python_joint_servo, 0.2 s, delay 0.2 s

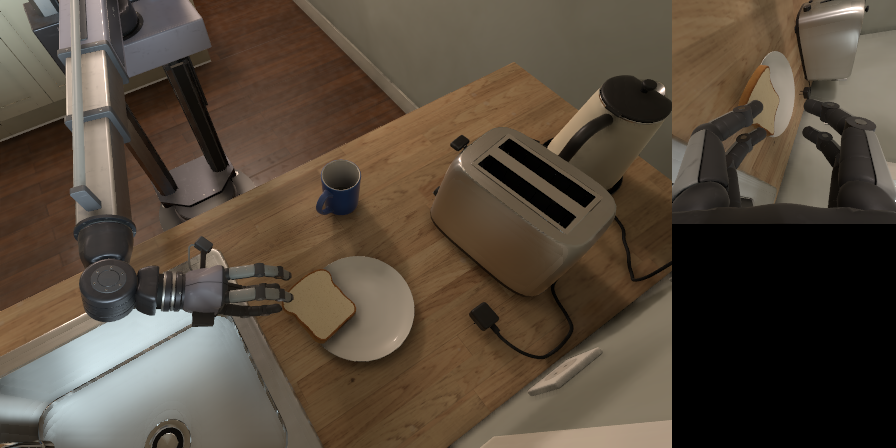R joints 12 163 200 66 -80 -81, 963 28 92, 36 84 -41, 23 34 91, 45, tips 18 -31 147, 18 30 146, -18 31 147, -18 -30 147. Torso joints 772. Camera 1214 -4 711, -43 26 -86, 53 85 -1
arm.servo_j([0.213, 0.163, 0.200, 1.144, -1.394, -1.412])
arm.gripper.move(0.045)
arm.move_thumb(0.018, -0.031, 0.147)
arm.move_index(0.018, 0.030, 0.146)
arm.move_middle(-0.018, 0.031, 0.147)
arm.move_ring(-0.018, -0.030, 0.147)
torso.move(0.772)

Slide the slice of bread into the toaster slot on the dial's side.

arm.servo_j([0.171, 0.168, 0.204, 0.912, -1.386, -1.425])
arm.gripper.move(0.044)
arm.move_thumb(0.018, -0.030, 0.147)
arm.move_middle(-0.018, 0.030, 0.147)
